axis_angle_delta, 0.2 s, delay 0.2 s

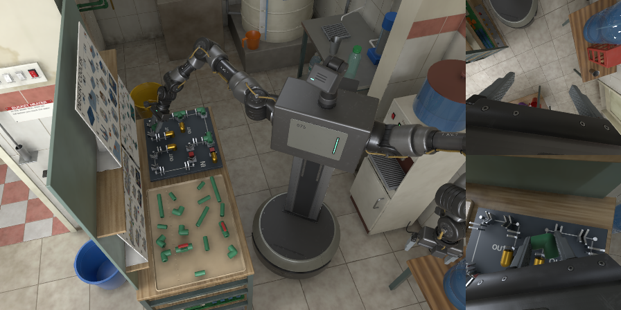R 74 -818 111, 45 -28 -85, -53 -85 0, 44. L 419 446 399, 0 0 -100, 0 100 0, 110. Camera 1038 70 1549, -53 -25 -81, -38 92 -3

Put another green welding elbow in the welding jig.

right position: -5.3 -6.4 0.0; rotation: -0.01 0.00 -1.00 16.3; gripper: 3.7
left position: 0.0 0.0 0.0
